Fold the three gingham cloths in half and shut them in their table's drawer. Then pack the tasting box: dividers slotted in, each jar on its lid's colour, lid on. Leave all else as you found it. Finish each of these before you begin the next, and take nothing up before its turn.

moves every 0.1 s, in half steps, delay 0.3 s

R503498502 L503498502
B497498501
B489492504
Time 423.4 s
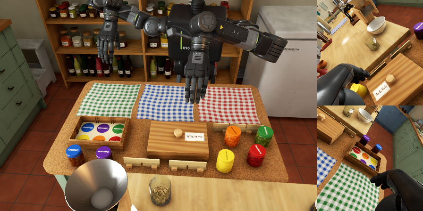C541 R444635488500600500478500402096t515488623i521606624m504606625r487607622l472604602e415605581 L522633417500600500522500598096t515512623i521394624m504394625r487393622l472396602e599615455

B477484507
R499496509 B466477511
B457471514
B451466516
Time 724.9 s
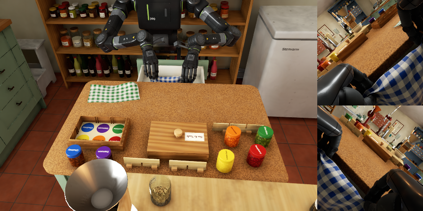C541 R488685515508593464520463409000t515544623i519557626m504556625r487550622l472552609e411671591 L527690510490594468530533589000t516454622i522442625m504444625r487448622l472447609e602668592

R500508526 L500506523
R500506526502500501500 L500504523
R500504526 L501504524
R503506525503500499500 L502504523
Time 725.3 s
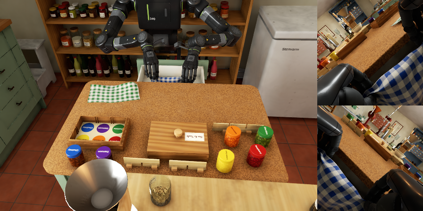C541 R488688518508593463521463410000t515544623i519557626m504556625r487550622l472552609e410674592 L528692513489594467530534589000t516454622i522442625m504444625r487448622l472447609e604670595

R503506525503500499500 L502506523
R501508524 L501506522
R500508523502500501500 L501508522
R500512523 L501508522501500498500
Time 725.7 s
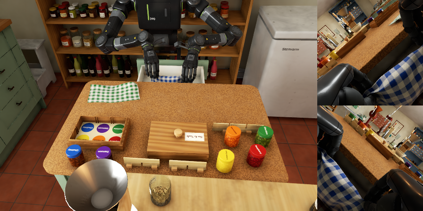C541 R489690523508593464521464409000t515544623i519557626m504556625r487550622l472552609e410676594 L528693517489594467530534589000t516454622i522442625m504444625r487448622l472447609e606670597

R502512523503500502500 L500510519
R501512522e496502502 L500512519503500499500
R502512520504500500500 L500514519
R500514519 L500512519503500499500
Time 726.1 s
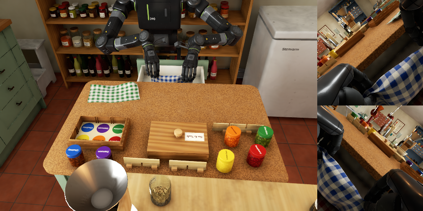C541 R489692527507594466521465409000t515544623i519557626m504556625r487550622l472552609e409677595 L528695521490594468530534589000t516454622i522442625m504444625r487448622l472447609e607671600

R502516520503500499500 L500512519
R502516520503500499500 L501512517503500499500
R502516520504500500500 L501514517
R500516519 L499514516501500498500
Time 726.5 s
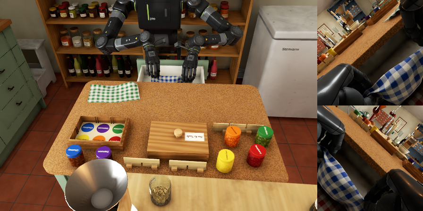C541 R489695531507594468521467408000t515544623i519557626m504556625r487550622l472552609e409678596 L529698524490595469530533590000t516454622i522442625m504444625r487448622l472447609e608672601

R500516519 L499514516501500498500
R500516519502500501500 L499514516
R500516519503500502500 L499512516
R501518517504500500500 L499514516501500498500e506498506
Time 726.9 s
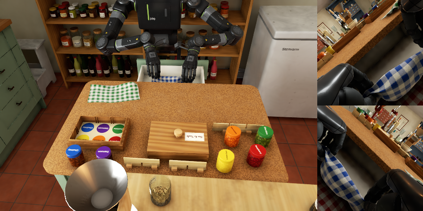C541 R490698534507595470521469407000t515544623i519557626m504556625r487550622l472552609e409680597 L529701527490595470530531590000t516454622i522442625m504444625r487448622l472447609e609673603

R501518517 L500514514
R500518514503500499500 L501514513
R499518516 L500514514502500501500
R499518516503500502500 L500514514
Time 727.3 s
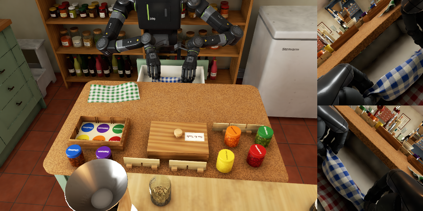C541 R490702538506596471521471407000t515544623i519557626m504556625r487550622l472552609e409682599 L529704530491595471530531590000t516454622i522442625m504444625r487448622l472447609e610673605

R499520516 L499514513
R500518514 L500514512501500498500
R500516512503500499500 L498512511
R499512509 L500508507
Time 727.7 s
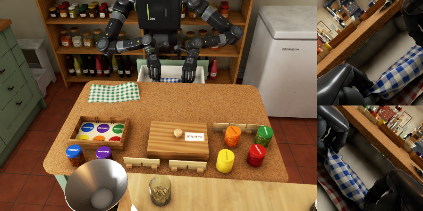C541 R490706541506596473521473406000t515544623i519557626m504556625r487550622l472552609e408684601 L530707532491595472530530591000t516454622i522442625m504444625r487448622l472447609e611673606

R500506504
hold
hold
hold
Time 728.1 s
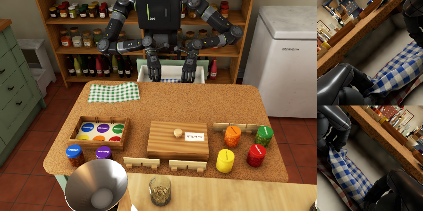C541 R491709543505597475521474406000t515544623i519557626m504556625r487550622l472552609e409686602 L530710534491596472530529591000t516454622i522442625m504444625r487448622l472447609e611674607

R498498503 L499498506t503478489
Rt503517492i501485494m500494497r500502500l500502500 L499496509t502485493i498513495m500505497r500499500l500498500
R499496506t501501499i502496498m500500499r500507500l500505500 L499496509t500501499i499504498m500499499r500494500l499494500
Rt500493501i502500499m500501500l500507500 L499496509t499510502i499500500m500498500r500493500l500494500
R500496504t500485502i501506499m500507500r500512500l500510500 L499496509t500517503i499494500m500492501r501493499l500492500
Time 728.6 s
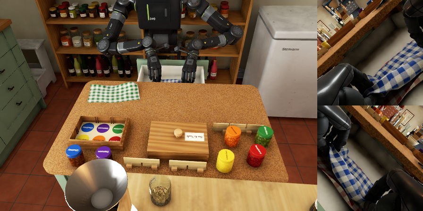C541 R491709543505597475521474406000t515544623i519557626m504556625r487550622l472552609e409686602 L530710534491596472530529591000t516454622i522442625m504444625r487448622l472447609e611674608

R500496504t499489502i501503500m500503500r500505500l500505500 L499496509t500514503i500496501m500496501r500496500l501495500
Rt500490501i500507500m500507500r500508500l500508500 L499494509t500511501i500492500m500492500r500492500l500492500
R500496504t500497500i500502500m500502500r500503500l500504500 Lt500502500i500498500m500498500r500496500l500496500
Rt500494500i500507500m500507500r500508500l500508500 L500494507t500505500i500494500m500494500r500492500l500492500
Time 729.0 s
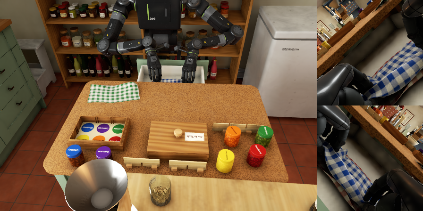C541 R491709543505597475521474406006t515538623i521558625m504559625r487558622l472559609e409686602 L530710536491596472530529591007t515463623i521441625m504441625r488441622l472440609e612674608

R498496503t500499500i500502500m500502500r500502500l500503500e496494495 L500496507t500501500i500498500m500498500r500497500l501497500
R498496503t500494500i500507500m500507500r500506500l500507500 L499494509t500506500i500493500m500493500r500493500l500493500
R498494503502500501500t500498500i500502500m500502500r500502500l500502500 L497494508t500501500i500499500m500499500r500499500l500499500
Rt500493500i500507500m500507500r500507500l500507500 L499492506503502499500t500506500i500494500m500494500r500494500l500494500
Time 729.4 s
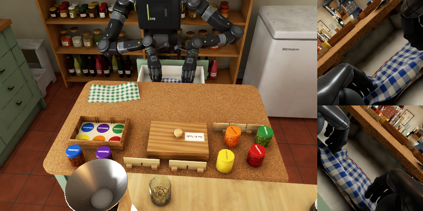C541 R491709544505597475521474406021t515529624i521564625m504565625r487565622l472567609e409686602 L530710537491596472530529591023t515472625i521434625m504435625r488434621l472432609e612674609

R501494503504502500500t500498500i500502500m500502500r500502500l501502500 L499492506t500502500i500499500m500499500r500498500l500499500
R499494502t500493500i500506500m500506500r500506500l501506500 L500492504504504498500t500507500i500493500m500493500r500493500l500493500
R499492502504504500500t500498500i500502500m500501500r500502500l500501500 L499492506504504498500t500502500i500499500m500499500r500499500l500499500
R499492502504504500500t500494500i500506500m500505500r500506500l500505500 L501492506506506499500t500507500i500494500m500494500r500494500l500494500
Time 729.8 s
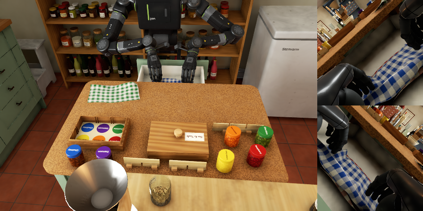C541 R491708544505597476521475406031t515524624i521570625m504570625r487571622l472573609e408685601 L530709538491596473531529591031t515476625i521430626m504430625r488429621l472427609e613674609

R499490502504504500500t500498500i500502500m500502500r500502500l500502500 L500492507506506499500t500502500i500499500m500499500r500499500l500499500
R499490502504504500500t500494500i500505500m500506500r500505500l500506500 L500490504506506499500t500507500i500494500m500493500r500494500l500494500
R499490502504504500500 L497490505506504499500i500495500r500495500
L498492503503504499500l500495500
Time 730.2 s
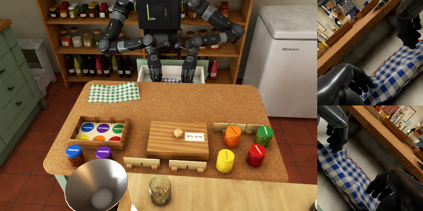C541 R491708544504598478519478404041t515519624i521575625m504575625r487576622l472577609e410685600 L530708539492597476533526591042t515482625i521425626m504425625r488424622l472422609e613672608

R499496502502500501500
hold
hold
R499490502 L499488502503500499500
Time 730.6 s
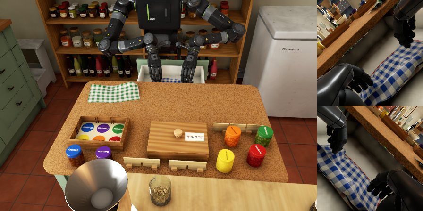C541 R491706544504598481517481403052t515514624i521580625m504581625r487580622l472583610e411684599 L530707539492597479536522590054t515488625i521419626m504418625r488418622l472416609e614670608

R499482502502502501500 L499478502504500498500
R499468502503502499500 L497462501507500497500
R499460502504502500500 L497456501508500495500
R499454502504500500500 L498450499509498496500
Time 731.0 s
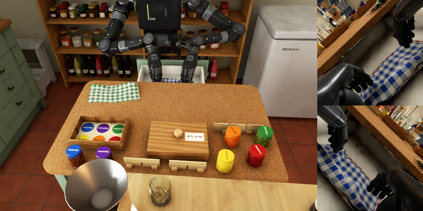C541 R491706544503598481517481403052t514513624i521580625m504581625r487581622l472583610e411684599 L530706540491598480537522590055t515488625i521418626m504418625r488417622l472415609e614670608

R500454500506500501500t501502500r500499500l500498500 L498450499509500496500t500498500r500502500l500502500
R498454499506500501500i500499500m500498500 L498450499509500496500i500501500m500502500
R497454498507500500500t500503500i500497500m500497500r500497500e507470478 L499452497508500495500t500496500i500503500m500503500r500503500l500502500
R493452496507500500500t500504500i500499500m500499500l500498500 L502452497508500495500t500496500i500502500m500501500r500503500l500503500
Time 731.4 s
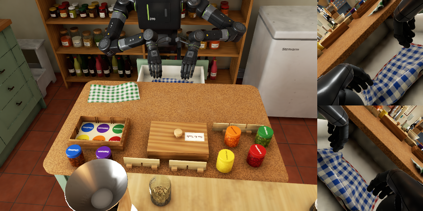C541 R491700544503599484516484403052t514513624i521580625m504581625r487581622l472583610e413681596 L530699539494599484537517591055t515488625i521418626m504418625r488417622l472415609e613667604

R491452492507500500500t500511499i500495500m500498500r500496500l500497500 L504452493507500497500t501488498i500506499m500503499r500504500l500505500
R487452490508500503500t500501500i500499500m501500500 L506454490507500497500t500497500i500504500m500504500
R487454487508500503500t500507499i500495500m500496500l500497500 L506458487507500497500t500494499i500504500m500503500r500503500l500504500
R486458489506500501500t500497500i500498500m500498500l500499500 L507464488507500497500t500502501l500502500e494478482
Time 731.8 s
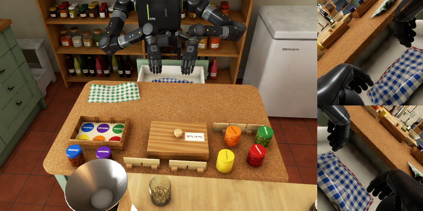C541 R491691544502599488517488402047t515516624i521578625m504579625r487578622l472581610e414676592 L531690539496599490537511592049t515485625i521420626m504420625r488420622l472418609e611664599

R489468491504500500500t500502500m500499500l500499500 L505472492t500499500r500502500
Rt500497500m500498500 L502482497t501491498i500506499m500503499
R497492501 Lt500501500i500501500m500502500
L499496502i500499500
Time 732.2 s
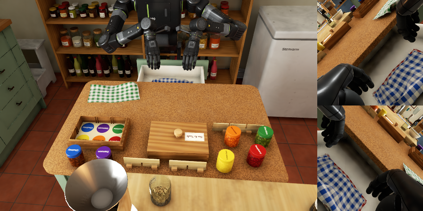C541 R488683542501600493517493402037t515523624i521574625m504576625r487576622l472577609e415671589 L532683537498600494537506593039t515478624i521425625m504423625r488424622l472423609e610660596

R499496502500500500500
hold
R499498502
Lt500501500
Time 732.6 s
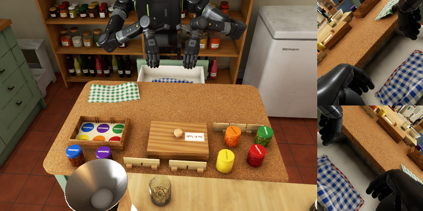C541 R488681541501600494517494402039t515520624i521574625m504574625r487576622l472577609e415670588 L533681536498600495537505593036t515478624i521427625m504425625r488425622l472423609e610659595

R497500501 L499498502
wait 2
R486492496 L488492497
R474484493496500500500 L475484491497502501500
R456474484494500499500 L456474484494502501500
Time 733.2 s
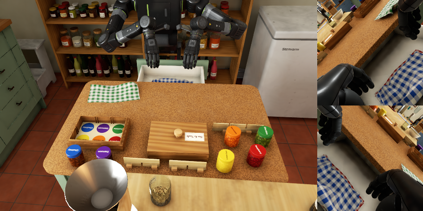C541 R488681541501600494517494402039t515520624i521574625m504574625r487576622l472577609e415670588 L533681536498600495537505593040t515481624i521426625m504425625r488425622l472423609e610659595

R446468481492502497500 L443468481492502502500
R439464476492502497500 L437464477491502504500
R439466476489502498500 L434468478491504504500
R439472476489500498500 L437472477491504504500
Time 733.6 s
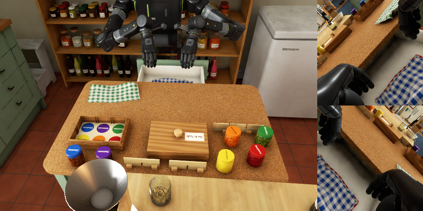C541 R483678538501600492517492402039t515520624i521574625m504574625r487576622l472577609e412669589 L528678534497600493538508592040t515481624i521426625m504425625r488425622l472423609e607659592

R438478478491500499500 L436476479491502504500
R437482477491500499500 L434480478491502504500
R437486477491502499500 L431486478491502504500
R434490478491502499500 L431490478491502504500
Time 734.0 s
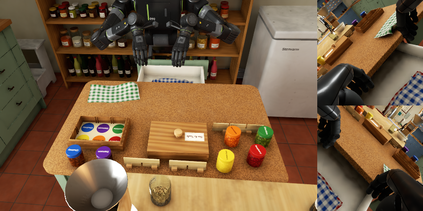C541 R471673533503599486516486402039t515520624i521574625m504574625r487576622l472577609e404667592 L516673529495599487540514591040t515481624i521426625m504425625r488425622l472423609e597660583

R433492479491502499500e452494531 L430492480492502505500e447500472
R432492481491502499500 L429492482492502505500
R432492481491502499500 L426490482491502504500
R433494482492502497500 L425494484491502504500
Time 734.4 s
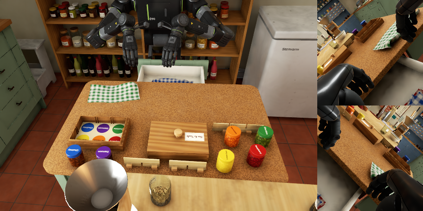C541 R459670528503598481515480403039t515520624i521574625m504574625r487576622l472577609e396667596 L503671524493598482541519589040t515481624i521426625m504425625r488425622l472423609e586660577

R432494481491502499500 L426494482491502504500
R432494481491502499500 L429494482492502505500
R434494480491502499500 L430494480492502505500
R437494477491502499500 L431496478491502506500
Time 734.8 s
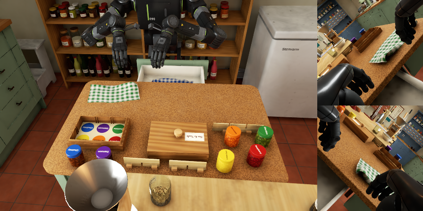C541 R446670524504597475513475404039t515520624i521574625m504574625r487576622l472577609e388666603 L488670520490597477541525588040t515481624i521426625m504425625r488425622l472423609e575660572

R439496476491502499500 L434496478490502505500
R443498474491502499500 L439496474491500504500e449492492
R447498472491502499500 L443496471491500504500
R451500465491502499500 L448500465492500505500
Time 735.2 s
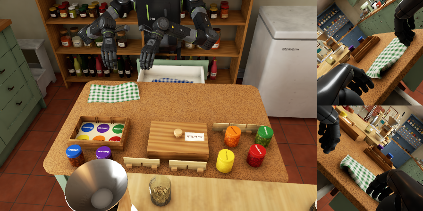C541 R434669520504595470512470406039t515520624i521574625m504574625r487576622l472577609e382665609 L475669515487595473542530586040t515481624i521426625m504425625r488425622l472423609e564660569

R453506459489502498500 L452506460491500506500
R458514455489502498500 L455514455491500506500
R461520452491502499500 L457520452491500504500
R470518458493502500500 L467522458492500502500
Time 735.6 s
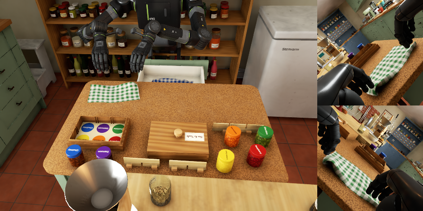C541 R424669514504594465511465407039t515520624i521574625m504574625r487576622l472577609e379665612 L465669510485594468541535584040t515481624i521426625m504425625r488425622l472423609e554659568

R478514467493502500500 L475518468493500503500
R489508484 L489510484
hold
R502498501
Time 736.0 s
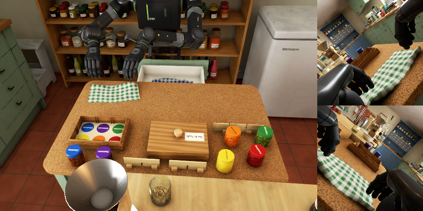C541 R416673504505591460510460409039t515520624i521574625m504574625r487576622l472577609e380667612 L456673500483592463540540582040t515481624i521426625m504425625r488425622l472423609e545659568

hold
hold
hold
hold
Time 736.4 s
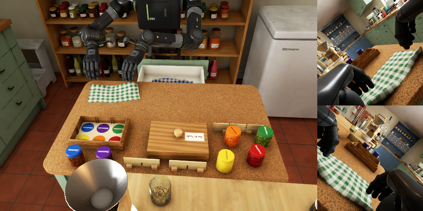C541 R415674502504591458509458410039t515520624i521574625m504574625r487576622l472577609e380667612 L454674498482591463540542582040t515481624i521426625m504425625r488425622l472423609e543660568

R506494501 L504496500
hold
L504496500
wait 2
R502498497502500501500 L503498499
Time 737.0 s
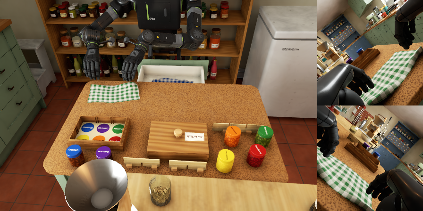C541 R415673502504591458509458410039t515520624i521574625m504574625r487576622l472577609e380667612 L455674498482591462540542582040t515481624i521426625m504425625r488425622l472423609e543660568

R503498492504502500500 L504498498t500499500
R502498485509504501500 L504500493t500499500m500501500
R500498481511504502500 L504500490499500502500m500499500
R501500479511504502500 L502502489i500501500m500501500
R500500481511504502500 L502502489499498502500i500499500m500499500r500501500l500501500
